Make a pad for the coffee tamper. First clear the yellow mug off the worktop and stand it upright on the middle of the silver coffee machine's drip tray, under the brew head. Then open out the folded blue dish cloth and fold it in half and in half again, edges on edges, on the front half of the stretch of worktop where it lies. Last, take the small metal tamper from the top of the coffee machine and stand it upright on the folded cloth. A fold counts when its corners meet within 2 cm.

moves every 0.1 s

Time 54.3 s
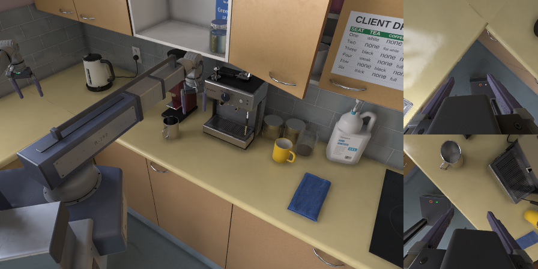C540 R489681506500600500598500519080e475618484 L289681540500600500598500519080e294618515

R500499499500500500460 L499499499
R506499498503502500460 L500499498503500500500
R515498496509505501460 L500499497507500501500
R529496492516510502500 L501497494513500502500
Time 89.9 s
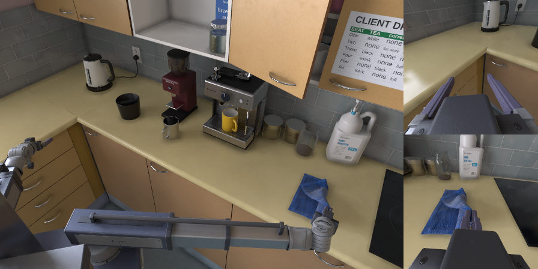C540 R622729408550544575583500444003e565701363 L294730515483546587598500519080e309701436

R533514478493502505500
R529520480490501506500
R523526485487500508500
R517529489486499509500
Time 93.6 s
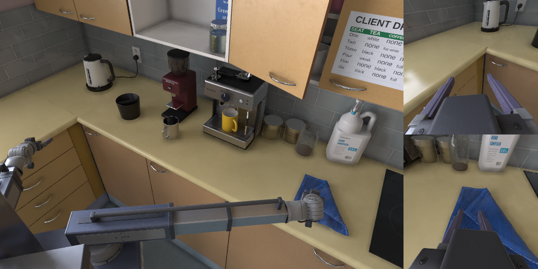C540 R614739436534560572591500458034e568701388 L294730515483546587598500519080e309701436

R502518526489488504500
R501520520488491504462
R502513510491495503500
R502505504
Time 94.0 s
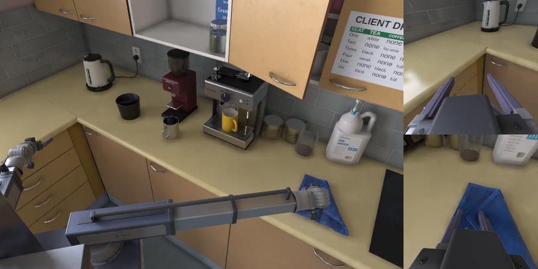C540 R615746444521571567596500470032e577701398 L294730515483546587598500519080e309701436

R504499498
R506498498
R508498497
R507498498
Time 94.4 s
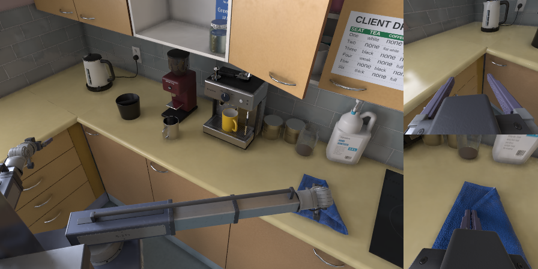C540 R618746443521572566596500471002e580701398 L294730515483546587598500519080e309701436

R504498498
hold
hold
hold
R500493500503500499500
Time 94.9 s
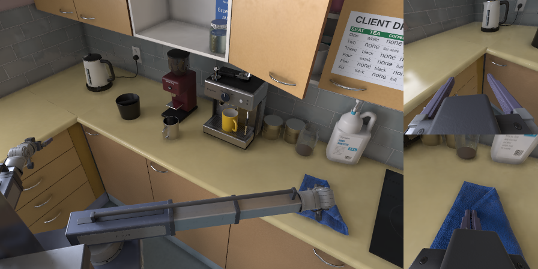C540 R619746443521572566596500471002e581701398 L294730515483546587598500519080e309701436

R503486500507501498500
R507478499512504496500
R511473499514508495500
R515472498514512494500
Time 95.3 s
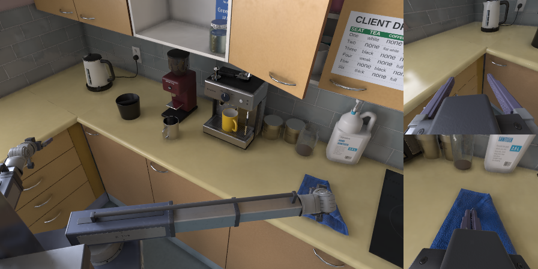C540 R622740442527562574594500466002e580701393 L294730515483546587598500519080e309701436

R519474498512514494500
R522478498510516495500
R525482498508518496500
R527485498506519496500
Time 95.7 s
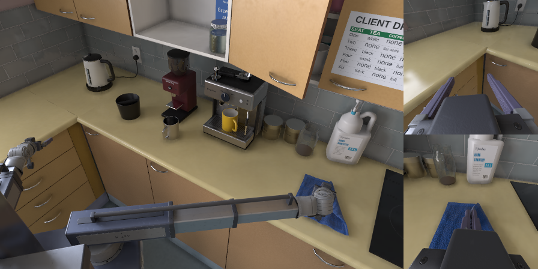C540 R630732442546549574585500447001e576701392 L294730515483546587598500519080e309701436

R527489497504520497500
R527492497502520498500
R527495498501520499500
R527498498500520500500
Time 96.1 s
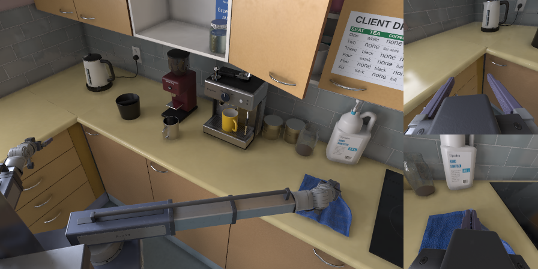C540 R640729441563545563571500429001e576701399 L294730515483546587598500519080e309701436

R528501497499520501500
R527504498498519502500
R527508498497519504500
R525512498496518506500
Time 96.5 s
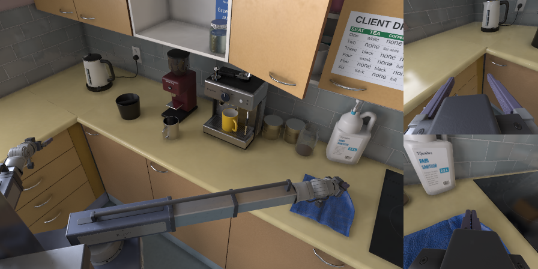C540 R651731440576547544550500413001e579701408 L294730515483546587598500519080e309701436

R524516498496517509500
R520521498496515512500
R516524498496512514500
R510521498496508513500
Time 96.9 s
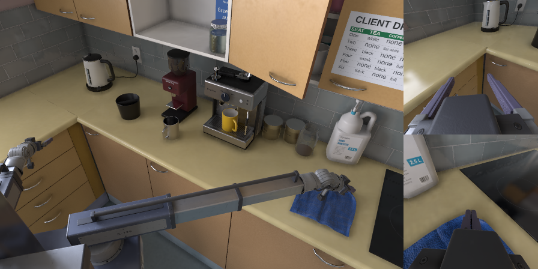C540 R661740439576561523529501404001e589701418 L294730515483546587598500519080e309701436

R505516498496505510529
R501508500498502506500
hold
R499499500
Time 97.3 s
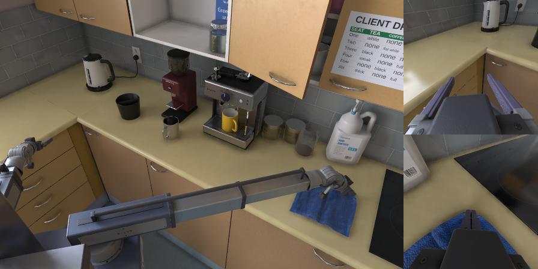C540 R663744439570569518525500403001e594701421 L294730515483546587598500519080e309701436

hold
hold
hold
hold
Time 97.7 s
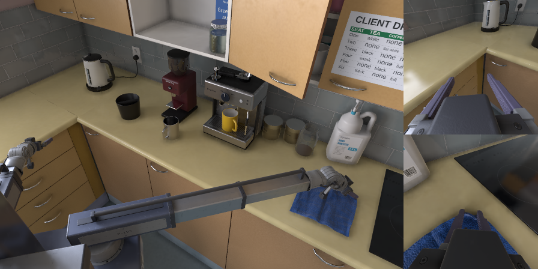C540 R663745439570569518525500403030e594701421 L294730515483546587598500519080e309701436

R499497500
R496492500501500496500
R492487497502500493500
R486484487502497492500
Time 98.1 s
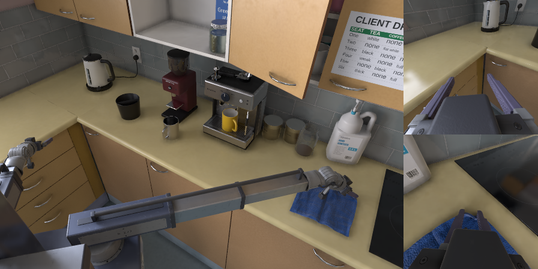C540 R662743438573566519525500403030e591701420 L294730515483546587598500519080e309701436

R482484475502494492500
R480488463501491494500
R478493456501490497500
R478498451500488500500
